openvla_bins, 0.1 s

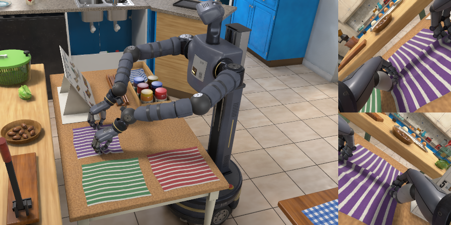R -365 71 1805, -14 91 39, -92 2 -38, 2, tips 15 38 124, 21 56 125, 4 55 125, -12 51 122, -27 52 109. L -309 167 1659, -17 84 51, 97 4 24, 0, tips 16 -45 119, 20 -58 123, 4 -60 123, -13 -61 122, -28 -63 109. Base. Camera 1035, 5 -85 -52

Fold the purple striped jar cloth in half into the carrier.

128 128 128 128 128 128 6 128 128 128 128 128 128 128 128 128 128 128 128 128 128 128 128 128 128 127 127 129 0 128 125 126 128 130 127 128 130 128 128 128 128 128 128 128 128 128 128
